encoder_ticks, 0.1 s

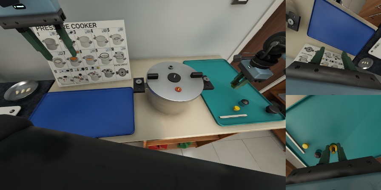R joints 117 51 -90 76 -90 91 -69, 588 -390 65, 2 -1 -100, 100 7 2, 22. L joints 144 59 -84 112 116 -112 -94, 397 297 271, 0 0 -100, -46 89 0, 56. Torso joints 423. Base. Camera 178 13 422, 59 11 -80, 18 -98 0
3379,2625,1022,2907,1026,3082,1259,22,3682,2722,1091,3323,3373,774,979,56,423,0,0,2048

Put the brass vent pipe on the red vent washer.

3414,2620,1044,3008,1050,3136,1157,0,3682,2722,1091,3323,3373,774,979,56,423,0,0,2048
